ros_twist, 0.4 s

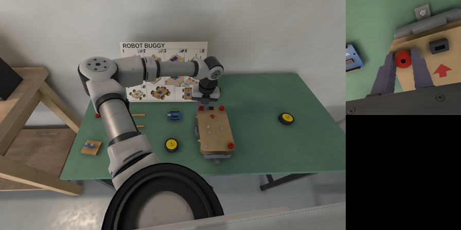R 663 -201 79, 0 1 -100, -20 -98 -1, 23. Base. Head -7 54. Camera 242 -9 635, 58 -7 -81, -13 -99 0

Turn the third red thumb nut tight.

twist: {linear: {x: 0.000, y: 0.001, z: 0.000}, angular: {x: 0.01, y: 0.02, z: -0.63}}
gripper: {position: 0.013}
cmd_vel: {linear: {x: 0.000, y: 0.000}, angular: {z: 0.000}}
head: {pan: 0.00, tilt: 0.00}
